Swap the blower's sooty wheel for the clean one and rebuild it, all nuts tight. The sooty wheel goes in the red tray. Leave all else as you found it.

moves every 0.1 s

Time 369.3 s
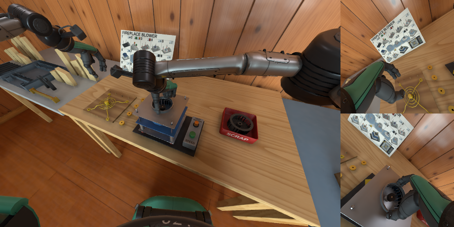C549 R495579339502600499531501595083t515499625i524597625m506597626r490543556l478542551e571523300 L425563370500600500482500402038t515480624i524427625m506426625r490460566l479461560e385522269 E504541

R500499499t500499500i500499500m500499500 L495513501500503500500
Ri500501500m500501500 L491520501500504500500m500504500
Rt500499500i500502500m500502500 L488525502500505500500t500494499i500503499m500502499l500500499
Rt500499500i500502500m500502500 L486531502500506501500t499500500i500501500m500501500l501500500
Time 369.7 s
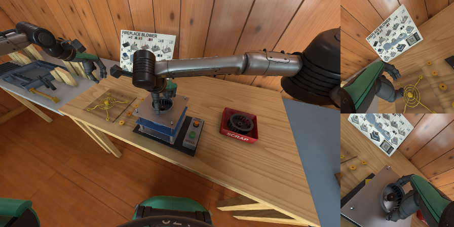C549 R495579338502600499531501595087t515497624i524599625m506599626r490543556l478542551e571523300 L422571371500600500477500403029t516475624i524431625m506431625r490460566l479461560e385524268 E504541

R500498500t500498500i500502500m500503500 L484536502500507500500t500495499i500503500m500503500l500500499
R500493500t500492499i499506499m500507500r500498503l500499503 L484538502500507500500t501487497i499507499m500507499r500500497l500500498
R500487500m500506500r500499503 L485536502500506500500t500498500i500501500m500501500r499500500l500501500
R501479500t501494499r500498506l501498506 L488532501500505500500t499505502i500497501m500497501r500500501l500500501
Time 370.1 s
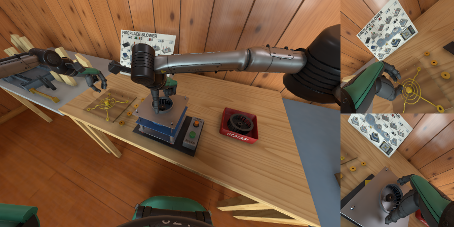C549 R495575338502600499531501595096t515489623i524606624m506606626r490542559l478541553e571521300 L415589371500600499466500406018t516468623i523435625m506435624r490460565l479461559e384529269 E504541

R503473500500501500500r500499504l500499503 L491528501501505500500t499509502
R513471498500502500500 L494523501r500500501
R526472495500504500500r500500502l500500502 L496520500500502500500i500499500e502501504
R540480493500505500500r500500502 L498515500
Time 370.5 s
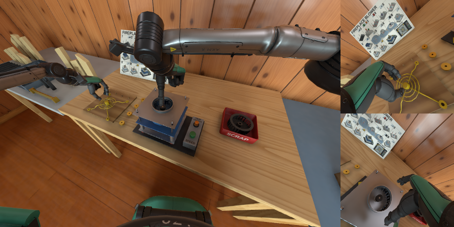C549 R503563337502600499535500594096t515488623i523606624m506606626r490541563l478540557e576516298 L412599372500600499462500408028t515475624i523432626m506431625r490460566l478461560e385531270 E504541

R549489492500505500500r500500502 L500509500
R553495491500505500500r500500502l501500502 L501505500
R554498490500506500500
R553500490500506500500 L500500500
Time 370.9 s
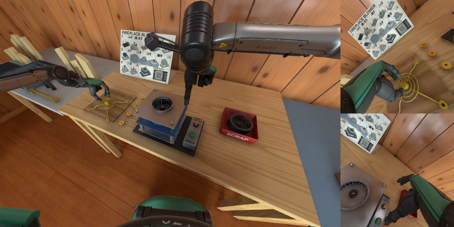C549 R525561333501600500542500591096t515488623i523606624m506606626r490541565l479540559e595516290 L412601372500600500462500407029t515475624i523431626m506431625r490460566l478461560e385532271 E504541

R553500491500505500500r500499501l500499501
R553500491499505500500
R554500491499506499500
R553501491500506499500
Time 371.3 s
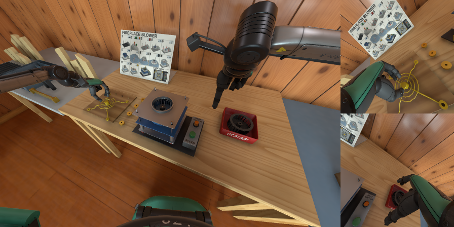C549 R549561330501600500550500587096t515488623i523606624m506606626r490540566l478539560e613519277 L412601372500600500462500407029t515475624i523431626m506431625r490460566l478461560e385532271 E504541

R553501491500505500500
R551501491499505500500
R548500491500505500500
R543500492500505500500
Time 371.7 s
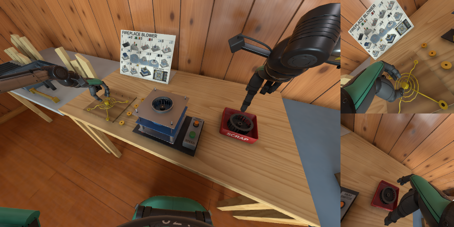C549 R570561326500600500556500583096t515488623i523606624m506606626r490540566l478539560e625523259 L412601372500600500462500407029t515475624i523431626m506431625r490460566l478461560e385532271 E504541

R540500493500504499500
R534500494500503499500
R530500495500503500500
R525500496500503500500
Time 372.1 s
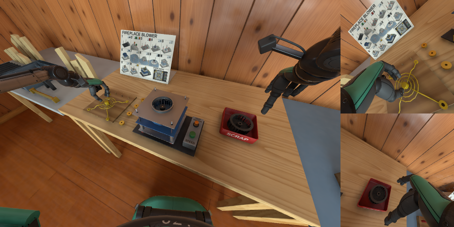C549 R585562324500600500560500580096t515488623i523606624m506606626r490540566l478539560e631526246 L412601372500600500462500407029t515475624i523431626m506431625r490460566l478461560e385532271 E504541

R521500496500502500500
R516499497500502500500
R512499498
R506500499
